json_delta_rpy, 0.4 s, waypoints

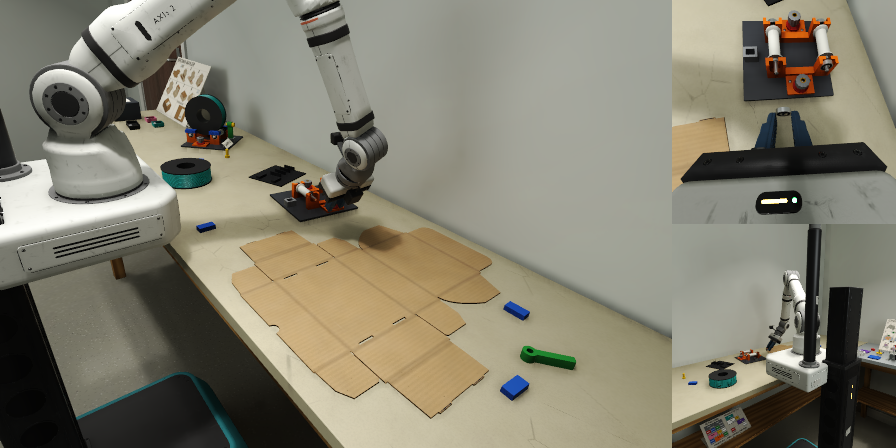R 521 -128 880, 17 57 -80, 98 -12 13, 21. Base. Camera -55 -822 1294, 57 68 -46, 78 -62 5

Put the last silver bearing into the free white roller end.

{"arm": {"position": {"x": 1.4, "y": 50.0, "z": 2.0}, "rotation": {"roll": 9.2, "pitch": 5.8, "yaw": 2.2}, "grip": 0.00}, "base": {"forward": 0.3, "left": 0.0, "turn_left": 0.0}}
